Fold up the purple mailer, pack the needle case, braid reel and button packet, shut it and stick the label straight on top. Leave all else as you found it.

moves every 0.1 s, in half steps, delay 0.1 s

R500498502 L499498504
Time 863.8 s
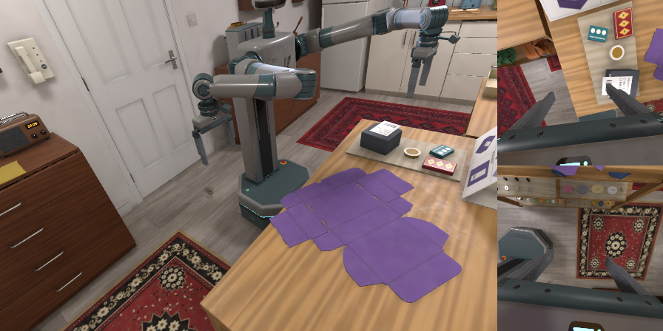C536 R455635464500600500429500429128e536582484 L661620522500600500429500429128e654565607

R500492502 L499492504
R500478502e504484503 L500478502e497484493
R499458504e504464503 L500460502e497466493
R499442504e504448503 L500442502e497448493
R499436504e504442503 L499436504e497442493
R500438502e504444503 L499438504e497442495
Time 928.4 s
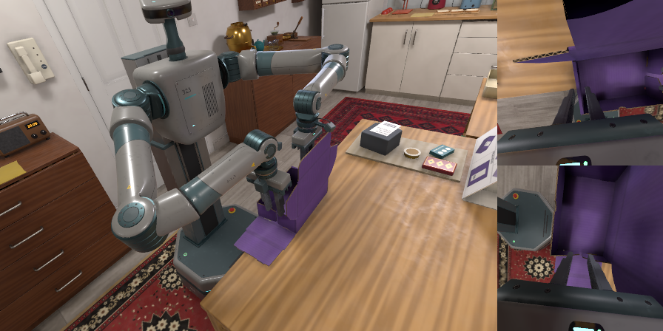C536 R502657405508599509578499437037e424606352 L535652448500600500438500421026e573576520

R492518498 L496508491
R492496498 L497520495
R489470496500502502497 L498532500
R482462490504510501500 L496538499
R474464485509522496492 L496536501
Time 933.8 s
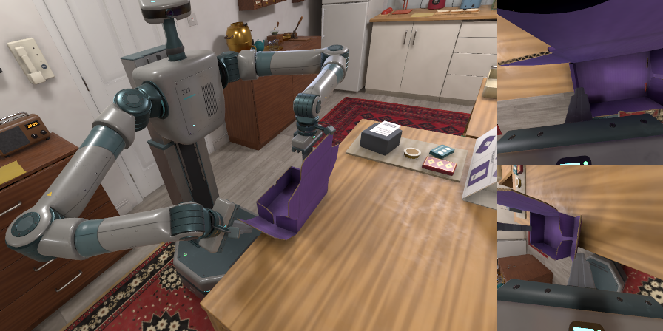C536 R481653388539577550453564439000e367605351 L535655446500600500438500421000e572577518

R538454546466500528510e648476472
R536464544462500529508
R534472543461500531515
R534482543459500531500
R536490544459500531529
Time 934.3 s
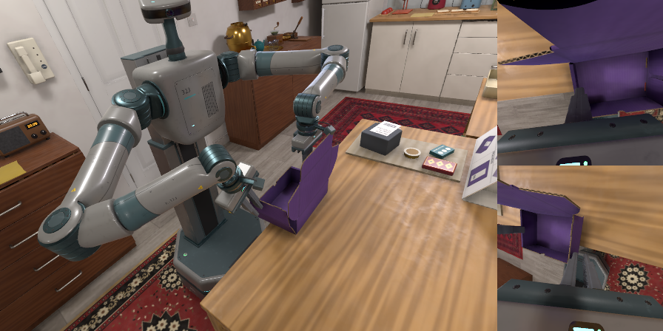C536 R489645397522593530443537427024e391600346 L535655446500600500438500421000e572577518

R534504543459500531500
R533520541462500529520
R528540534469500524500
R523558529476498518508
R518574524
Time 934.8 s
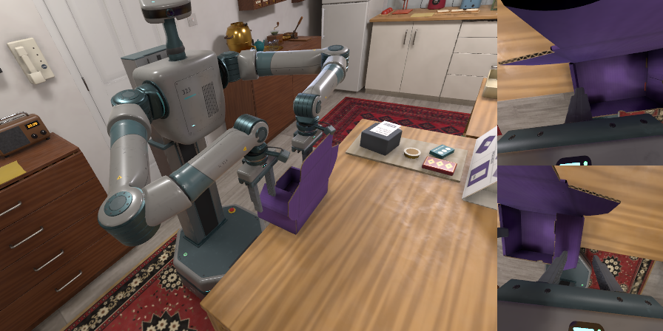C536 R495646405505600506438508422063e423596350 L535655446500600500438500421000e572577518

R514582521495500505488
R509584516
R507580514500500500482
R504578509
R503572505500498500493
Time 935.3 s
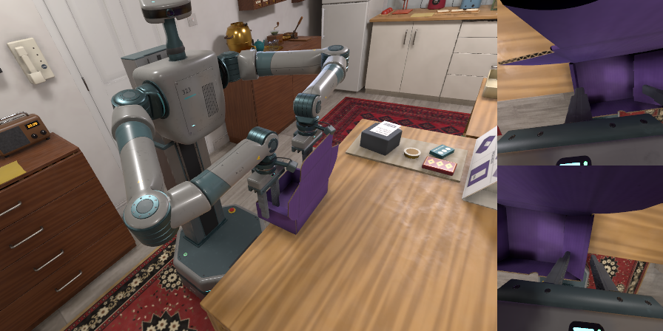C536 R499662409500600500438500421051e431604354 L535655446500600500438500422000e572577518

R496554497
R492530490500500500487
R487510483
R485500483
R485500483
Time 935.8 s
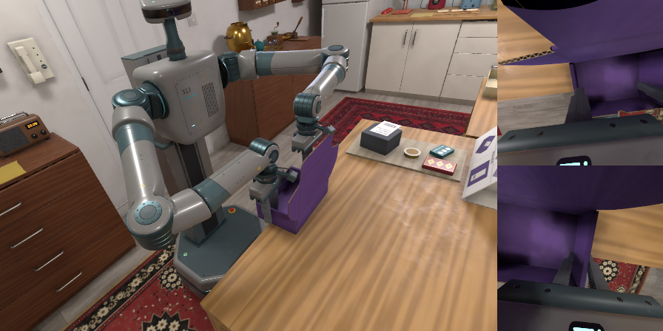C536 R498669409500600500439500421032e430609355 L535655446500600500438500422000e572577518

hold
R490500488500500502467 L497518504502500500500
hold
hold
hold
